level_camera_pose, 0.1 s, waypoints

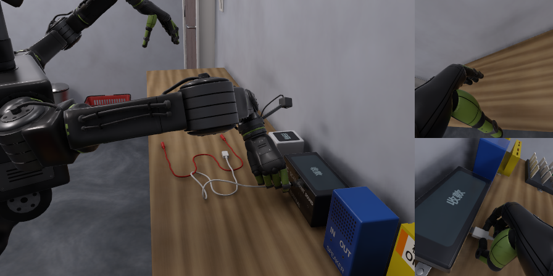R 178 479 722, 32 95 4, 17 -1 -99, 6, tips 17 33 107, 18 61 109, 6 45 62, -10 43 56, -22 42 51. L -159 224 1231, 0 100 0, -85 0 -52, 96, tips 15 12 123, 21 -106 124, 4 -106 125, -13 -107 122, -28 -104 102. Base. Camera 512, 0 43 90, 100 0 0
R545620431532595504517499401006t500500500i500500500m500500500r500500500l500500500 L460556558500600500415500448096t500500500i500500500m500500500r500500500l500500500 B500500500

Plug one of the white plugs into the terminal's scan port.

R546619431532595504517498401000t503521486i505478484m500499501l501499501 L461556558 B501500501
